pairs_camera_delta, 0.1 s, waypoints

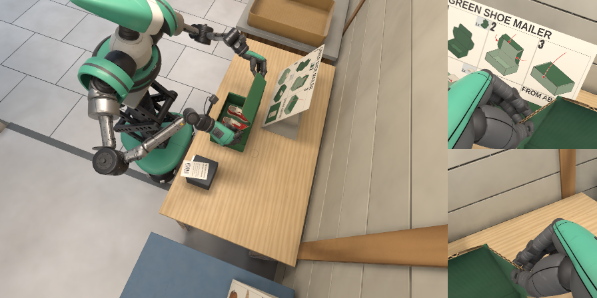R 62 -69 948, 58 -10 81, 57 76 -32, 0, tips 15 40 124, 20 54 127, 4 52 125, -12 50 121, -28 49 109. L 168 -328 1076, 15 95 28, -97 20 -16, 0, tips 15 -39 124, 22 -53 125, 4 -51 125, -13 -49 121, -28 -50 109. Base. Camera 1840, 8 -42 -91

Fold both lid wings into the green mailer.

R: position x=+0 y=-14 z=+6 rotation rx=-0.4 ry=+3.8 rz=+7.1 thumb thumb_x=+2 thumb_y=+18 thumb_z=-7 index index_x=+0 index_y=-13 index_z=-5 middle middle_x=+0 middle_y=-3 middle_z=-1 ring ring_x=-1 ring_y=-1 ring_z=-1 little little_x=+0 little_y=+1 little_z=+0 | L: position x=-10 y=+9 z=-5 rotation rx=+0.6 ry=-3.3 rz=-7.2 thumb thumb_x=+2 thumb_y=-13 thumb_z=-5 index index_x=-1 index_y=+10 index_z=-4 middle middle_x=+0 middle_y=+4 middle_z=-2 ring ring_x=+0 ring_y=+1 ring_z=+0 little little_x=+0 little_y=-1 little_z=+0 | base forward=+0 left=-1 turn_left=-0.1
